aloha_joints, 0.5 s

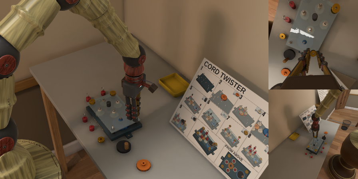R joints -16 17 36 94 0 32 -105, 545 146 68, 0 0 -100, 86 50 0, 24. Torso joints 247. Base. Camera 42 -740 1034, 38 67 -64, 87 -50 -1
[-0.276, 0.297, 0.631, 1.639, 0.002, 0.566, -1.825, 0.18, 0.247, 0.000, 0.000, 0.000]

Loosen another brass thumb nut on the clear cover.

[-0.275, 0.289, 0.636, 1.645, 0.008, 0.557, -2.822, 0.00, 0.247, 0.000, 0.000, 0.000]
